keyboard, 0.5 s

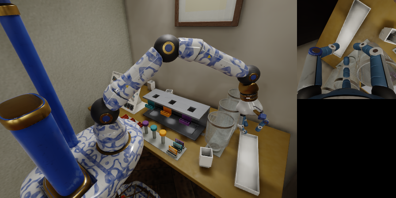R 412 487 494, 21 97 -12, -81 24 53, 41, tips 0 -29 147, 25 14 147, -25 14 147. Base. Camera 716, -4 52 85, 100 8 0

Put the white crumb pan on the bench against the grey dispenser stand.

> d35 f79 s21 k1 q1 l2 x23 thumb 0 8 -1 index -7 -4 -1 middle 7 -4 -1
